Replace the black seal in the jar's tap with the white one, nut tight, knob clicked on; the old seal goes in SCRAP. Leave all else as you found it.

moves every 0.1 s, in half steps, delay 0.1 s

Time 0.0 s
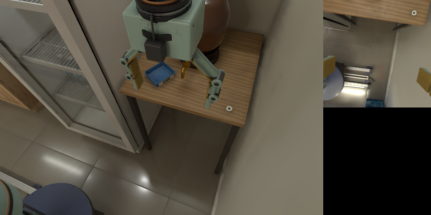C555 R494604332500600500592500462176e414437307

hold
R498500499
R496500501 B500498500
R492500504 B500496500
R490500505 B500494500
R485500506 B500493500
R483500507 B500491500
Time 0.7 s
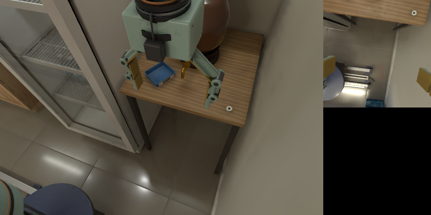C555 R493604332500600500592500462176e414436306

R480500508 B500489500
R480500510 B500488500
R477500511 B500487500
R475500512 B500486500
R471500509 B500485500
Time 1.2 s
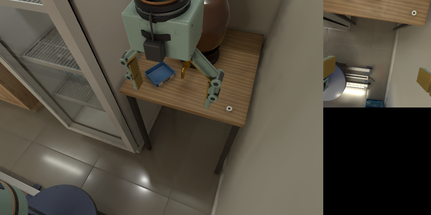C555 R493605332500600500592500462176e417434305

R471500511 B500485500
R470500513 B500484500
R470500513 B500484500
R471500511 B500484500
R471498511 B500484500
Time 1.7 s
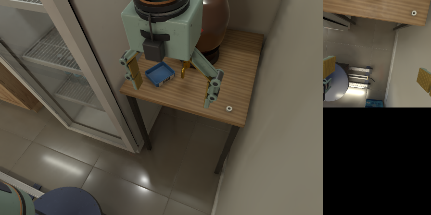C555 R493605332501600500592499462176e420432304

R473500512 B500485500
R475500512 B500486500
R475500511 B500487500
R477500507 B500487500
R478500507 B500488500
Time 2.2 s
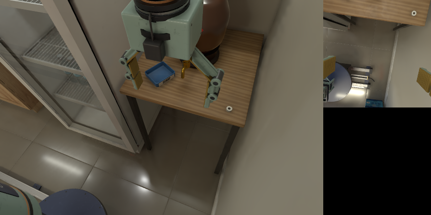C555 R493604332501600500592499462176e423429303

R482500509 B500490500
R485500507 B500492500
R488500504 B500494500
R492500504 B500496500
R495498502 B500497500
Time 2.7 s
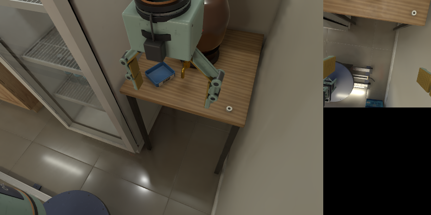C555 R494605332500600500592500462176e426428301

hold
hold
hold
R504500514500500500460
R507500534500500500460
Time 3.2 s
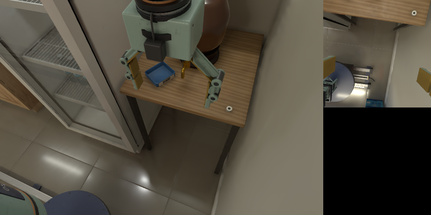C555 R494604332500600500592500462176e426428301

R512500563500500500460
R516500588500500500460
R522500607500500500460
R524502614500500500460
R524500614503500499460
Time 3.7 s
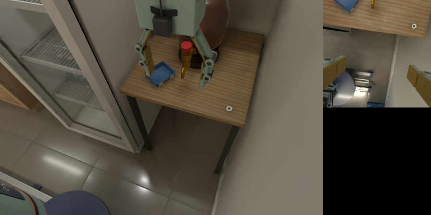C555 R498604351500600499592500461133e428433312

R524500616504500499460
R524500616504498499466
R526502615
R524500610
R521500598
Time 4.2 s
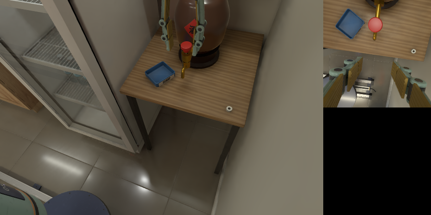C555 R504604383499600498592500462070e433444330

R515500573
R510502544
R506500519
hold
hold
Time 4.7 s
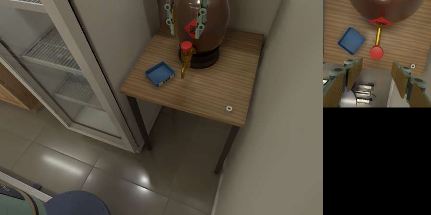C555 R508604400499600499592500462070e435451339

hold
R501512504501500498488
R501526511
R502546520
R503558522
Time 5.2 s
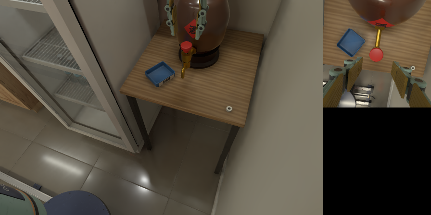C555 R508607401500600500592500462070e436451340

R500562517
R499556508
R500542500
R503530499
R501516498
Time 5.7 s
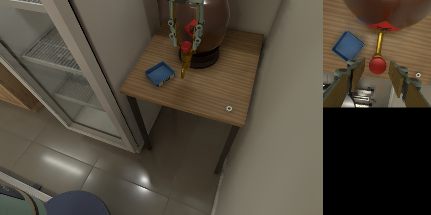C555 R508620404500600499592500462058e440460346

hold
hold
R500498500500500500473
hold
hold
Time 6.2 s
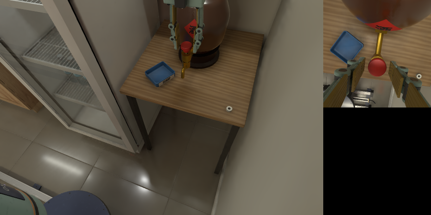C555 R509623404500600500592500462058e441461346

hold
hold
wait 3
R500494500
R500484500
R501464498
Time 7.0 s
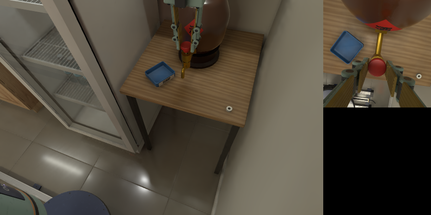C555 R509623404500600500592500462040e441461346

R503452491
R518466466
R532484439
R545502418
R549512407
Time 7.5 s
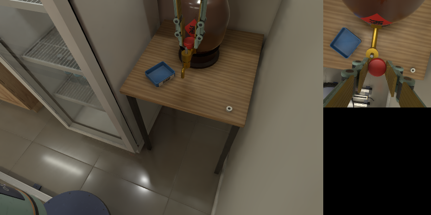C555 R512615397501600500593499462040e440455340

R544544416
R533578435
R522602461
R511612480
R504618493
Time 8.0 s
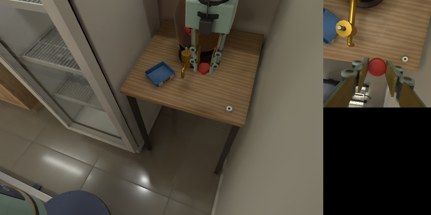C555 R522630378498600500592502462040e453462332

R501618498
R497612501
R497606503
R497582501
R499556502
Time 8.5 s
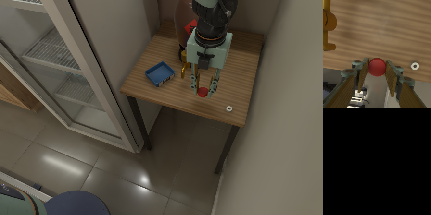C555 R523658376499600499592501462040e464481339

R499532502
R499522502503500499518
R497512501
R500504500500500500500
hold
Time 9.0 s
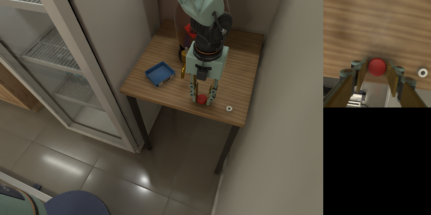C555 R523670376500600500592500462051e467487341

hold
hold
R500484500
R500464500500500500496
R498438499
